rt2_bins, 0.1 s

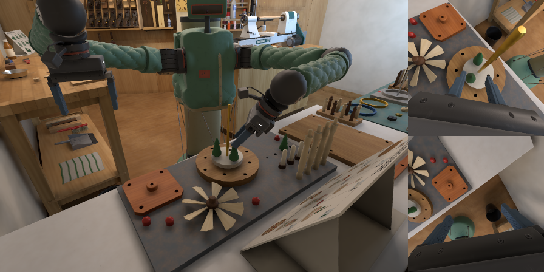R 815 -490 1071, 0 0 -100, 0 -100 0, 110. L 843 -98 934, -28 -49 -82, -87 49 1, 44. Camera 1395 -320 1287, -85 18 -50, 22 98 -2

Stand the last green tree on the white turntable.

0 128 128 128 128 128 128 0 124 141 130 127 128 142 154
